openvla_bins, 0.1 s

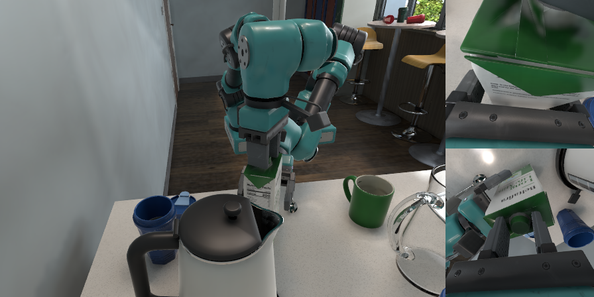R 77 12 529, 5 88 48, -54 43 -72, 36. L 87 103 591, -28 76 -59, -95 -11 30, 86. Camera 479, -5 -87 -48

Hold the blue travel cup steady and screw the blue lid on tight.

128 127 127 128 128 128 97 128 128 128 128 128 128 233
